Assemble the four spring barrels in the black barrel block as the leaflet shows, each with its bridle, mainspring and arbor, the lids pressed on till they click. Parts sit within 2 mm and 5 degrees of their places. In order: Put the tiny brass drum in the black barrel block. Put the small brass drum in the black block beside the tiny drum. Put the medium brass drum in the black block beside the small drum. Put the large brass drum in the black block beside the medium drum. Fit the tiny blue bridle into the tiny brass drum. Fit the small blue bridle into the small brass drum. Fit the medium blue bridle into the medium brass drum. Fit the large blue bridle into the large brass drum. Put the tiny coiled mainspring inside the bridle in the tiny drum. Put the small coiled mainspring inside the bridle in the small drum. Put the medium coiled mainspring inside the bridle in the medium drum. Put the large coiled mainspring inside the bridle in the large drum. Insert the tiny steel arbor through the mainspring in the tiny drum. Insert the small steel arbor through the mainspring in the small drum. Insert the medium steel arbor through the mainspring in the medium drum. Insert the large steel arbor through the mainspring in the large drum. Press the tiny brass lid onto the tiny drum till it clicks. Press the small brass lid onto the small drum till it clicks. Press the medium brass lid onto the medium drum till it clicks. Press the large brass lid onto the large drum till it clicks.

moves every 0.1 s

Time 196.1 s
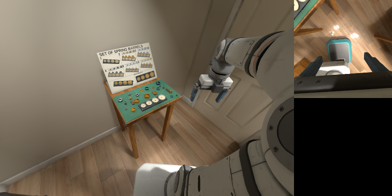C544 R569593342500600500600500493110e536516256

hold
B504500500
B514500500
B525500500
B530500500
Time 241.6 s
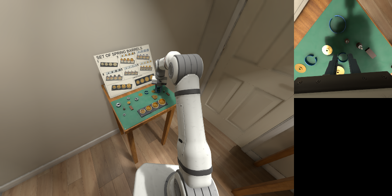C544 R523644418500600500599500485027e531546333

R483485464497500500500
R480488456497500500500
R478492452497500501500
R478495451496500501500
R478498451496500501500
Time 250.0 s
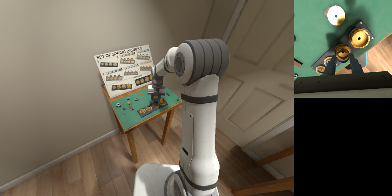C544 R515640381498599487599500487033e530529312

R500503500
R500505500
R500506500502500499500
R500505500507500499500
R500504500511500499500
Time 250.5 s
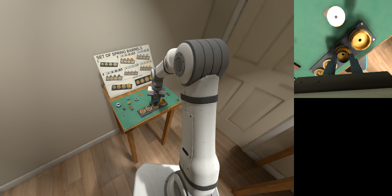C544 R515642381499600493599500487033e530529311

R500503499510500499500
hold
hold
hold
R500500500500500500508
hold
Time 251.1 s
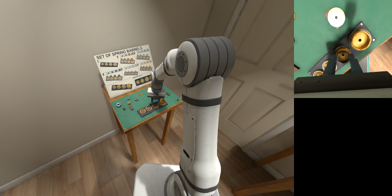C544 R515643381500600500599500487033e529527308

hold
hold
hold
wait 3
R501495504
R502490510501499500508
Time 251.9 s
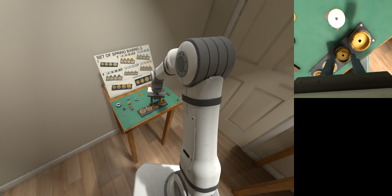C544 R515642383500600500599500488041e530527308

R504490522500490500500
R506494533500481500500
R508497545500473500500
R508497552500468500500
R509498555500465500500
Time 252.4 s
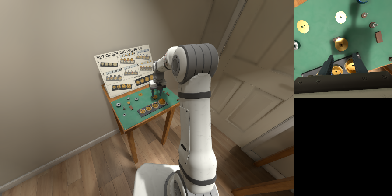C544 R518639403500600499596500529049e530534320

R509500555501463500500
R510500555501463499500
R509500554501463499500
R508501550501464500500
R507502543501466500500
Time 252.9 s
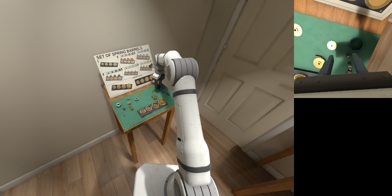C544 R523640430500600500558500581049e531552339

R506501533501470500500
R504502524500475500500
R502502514500484500500
R501502508
hold
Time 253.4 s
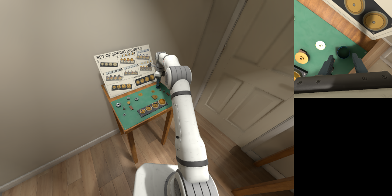C544 R525641439500600499531501595049e532564348

hold
hold
hold
R500508500
R501515501
R501517500
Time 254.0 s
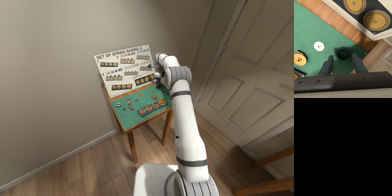C544 R525644440500600499532501595049e532565349

R500513500
R500508500
R500505500
R500502500
hold
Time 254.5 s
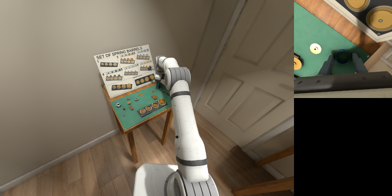C544 R525648440500600500532500595049e532566349

hold
R500500500501500500487
hold
R500500500500500500500
hold
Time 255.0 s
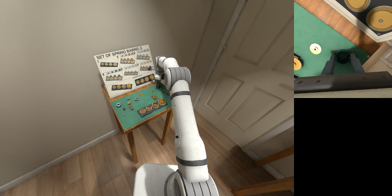C544 R525648440500600500532500595039e532566349

R500500500
hold
hold
R500491499
R500482497500502500500
R501473490500510499500
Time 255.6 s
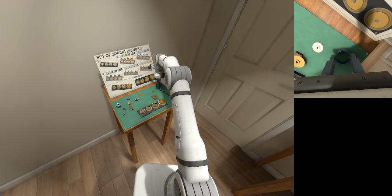C544 R525644439500600500534500594039e532564348

R502470479499519498500
R503471464498526498500
R504476451498530498500
R504484443498533497500
R504491441497535497500
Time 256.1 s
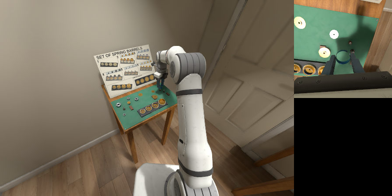C544 R526632417504600497575499566039e532545333

R504498441496536498500
R504503442496537499500
R503509449496535499500
R502513460496533500500
R501514476496529500500
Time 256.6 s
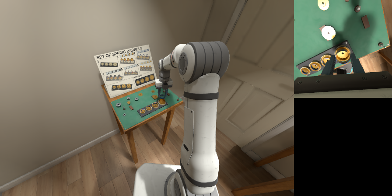C544 R528635392501599489600500510039e534532317

R501512487497524500500
R500509494498515500500
R500505498
R500502500
hold
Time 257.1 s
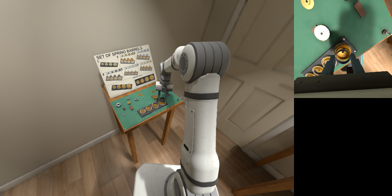C544 R528639390499599487600500492039e535532317

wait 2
R500501500
R500503500
R500505500
R500506500501500500500
R500506500505500500500
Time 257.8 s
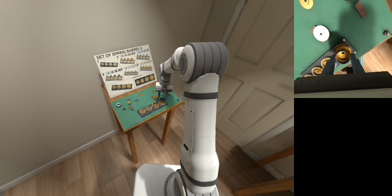C544 R528641390499599487600500492039e534532318

R500505499509500499500
R500504499511500499500
R500502499508500500500
R500501500503500500500
hold
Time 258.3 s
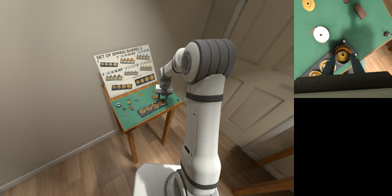C544 R528642390500600500600500492039e534530313

hold
R500500500500500500508
hold
hold
hold
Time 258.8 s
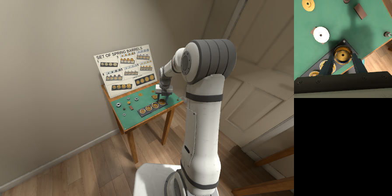C544 R528643390500600500600500492047e534530313

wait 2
R496495498
R489491495500499500500
R478491490500496500500
R468495486500493500481
R457497483500490500500
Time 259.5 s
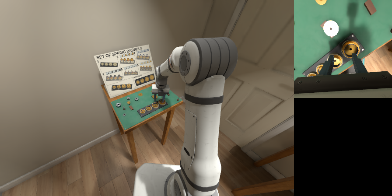C544 R520640386500600500600500497046e531528309

R450498480500488500500
R447499478500487500500
R447499478500486500500
R447499478500485501500
R446499479500485501500
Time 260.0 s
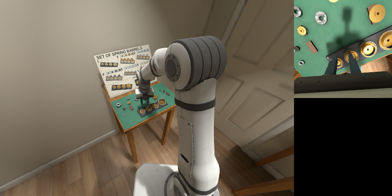C544 R493639376501600501598499521028e522526304

R446500479499485501500
R447501479499485500500
R453501480500486500500
R459501483500487501500
R468502487500489501500
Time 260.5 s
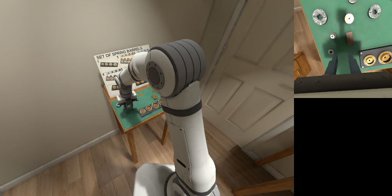C544 R468639366500600500589499545028e512528301

R477503491499491500500
R486502494500494500500
R492501497500498501500
hold
hold
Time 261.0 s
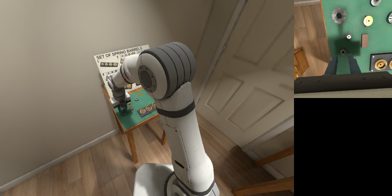C544 R460640363500600500585500552028e508529301

hold
hold
R500509500
R500518500
R500521500
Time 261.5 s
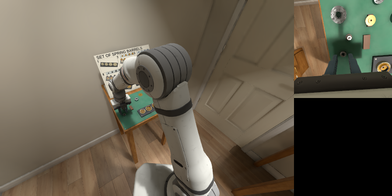C544 R460645363500600500585500552028e507530303

R500516500
R500511500
R500506500
R500502500
R500500500
R500500500500500500487
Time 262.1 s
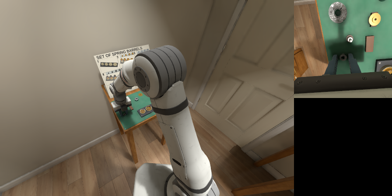C544 R460649363500600500585500552028e506532305

hold
hold
hold
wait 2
R500493500
R502487500
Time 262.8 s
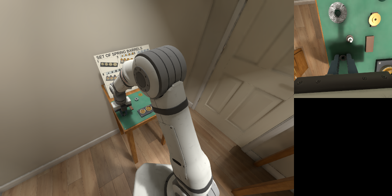C544 R460649363500600500585500552018e506531304

R511484501
R522485503
R532487505
R539490506
R543495506
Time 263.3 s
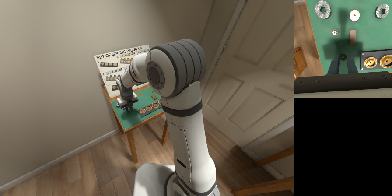C544 R472641365499600500585501552018e514527301

R543497507
R538499506
R531501505
R522502503
R514502502
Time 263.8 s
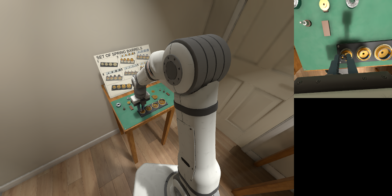C544 R490641367499600500585501552018e521525300

R507502501
R503502501
R501501500
hold
hold
R500500500
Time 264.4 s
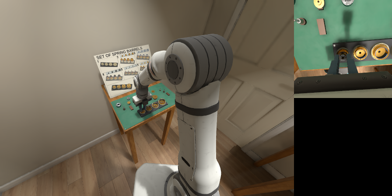C544 R492642368500600500585500552018e522525300

R500502500
R500503500
R500505500
R500505500
hold
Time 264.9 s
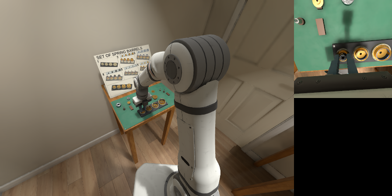C544 R492644368500600500585500552018e522525301

hold
hold
R500500500500500500510
R500500500500500500508
hold
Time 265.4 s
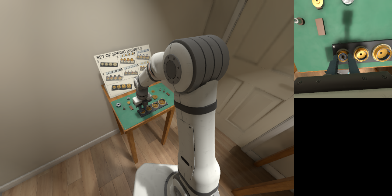C544 R492644368500600500585500552027e522525301

hold
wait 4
R498494503
R494489507500500500508
R487488516
R479492524
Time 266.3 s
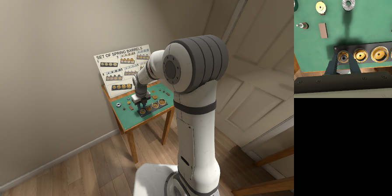C544 R490641371500600500585500552032e521526302

R471495533
R467497538
R465498541
R465499541
R468501537
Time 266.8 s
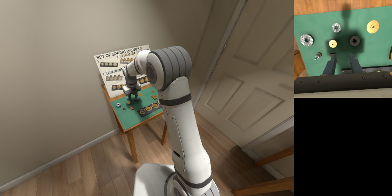C544 R473639390500600499585500552034e511536316

R473501532
R479502525
R484502518
R491502511
R495502506
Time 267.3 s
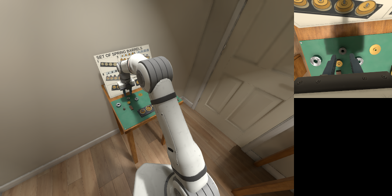C544 R463640402500600500585500552034e505546325

hold
hold
hold
R500508499
R500517499
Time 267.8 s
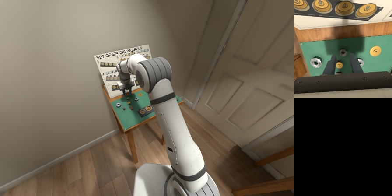C544 R463642402500600500585500552034e504547326

R500520500
R500515500
R500510500
R500506500
hold
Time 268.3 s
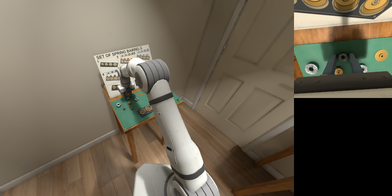C544 R463649402500600500585500552034e503549328

hold
R500500500500500500487
hold
hold
hold
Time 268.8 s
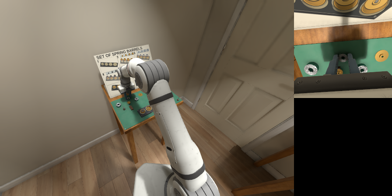C544 R463649402500600500585500552024e503549328

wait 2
R501492499
R503485497
R512483491500500499500
R522485485499500499500
R532488478498500499500
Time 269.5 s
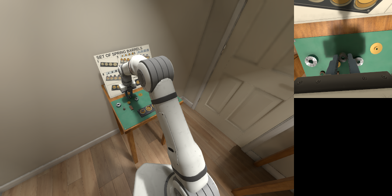C544 R467643399501600499585500552024e506544324

R538490473498500499500
R542494471497500498500
R542496471497500498500
R542498471497500498500
R541498471497500498500
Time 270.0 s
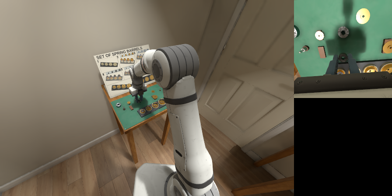C544 R488640385503600495585500552024e517532313

R537499475497500498500
R531501480497500498500
R521502485498500498500
R513502490498500498500
R507501495
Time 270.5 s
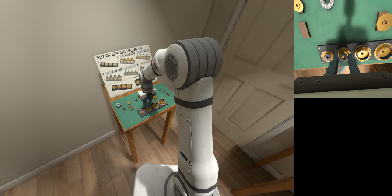C544 R502640375506599491585500552024e523528307

R504501498
hold
hold
hold
R500501500
R500503500
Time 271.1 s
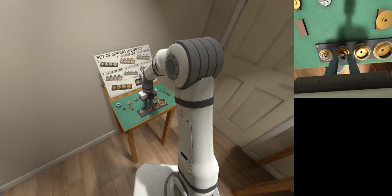C544 R503641374506599491585500552024e524528307

R500505500
R500505500502500501500
R500504500507500504500
R500502499509500506500
R501501499506500504500
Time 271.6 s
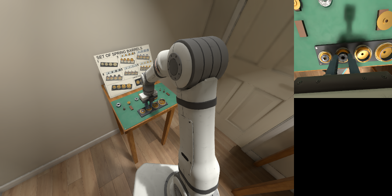C544 R503643374501600498585500552024e525526305

hold
hold
hold
R500499500500500500508
R499500500
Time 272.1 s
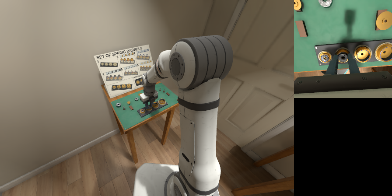C544 R503643374500600500585500552024e525526304

hold
hold
hold
hold
R498494503
R494489507500500500508
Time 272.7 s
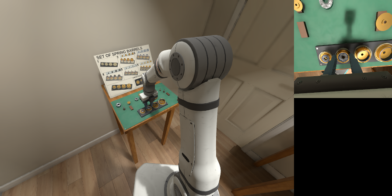C544 R502642375500600500585500552032e525526304

R486489515
R478493523
R469496533
R465498537
R466499536
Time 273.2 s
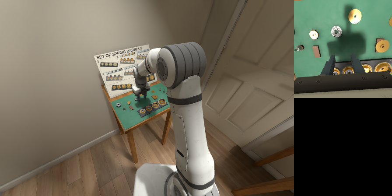C544 R489639390501600499585500552040e519532313

R471501531
R478501524501500501500
R484502517
R490502510
R494502506
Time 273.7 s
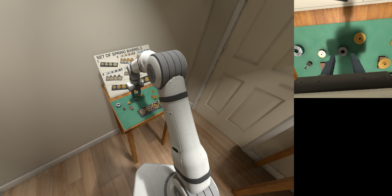C544 R479640400500600500585500552040e513540322

hold
hold
R500500500
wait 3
R500508500
R500516500
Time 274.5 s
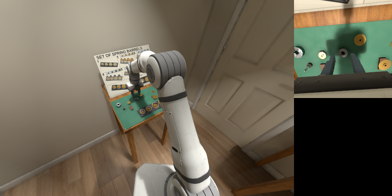C544 R479641400500600500585500552040e512540323

R500519500
R500515499
R501509499
R500505500
R500502500
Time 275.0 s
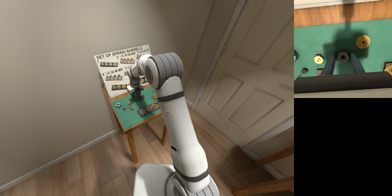C544 R479648400500600500585500552040e512543325

hold
hold
R500499500500500500487
hold
hold
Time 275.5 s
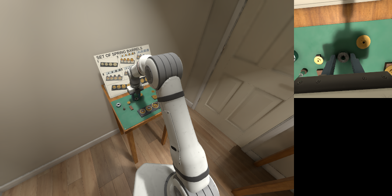C544 R479648400500600500585500552033e511543325

hold
hold
R500500500
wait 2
R501493500
R503485498
R513481493499500500500
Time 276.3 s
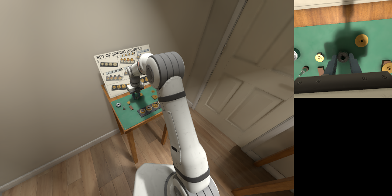C544 R480645399500600500585500552030e512541324

R525482487498500499500
R537486481497500498500
R544489477497500498500
R547494475497500498500
R547496476497500498500
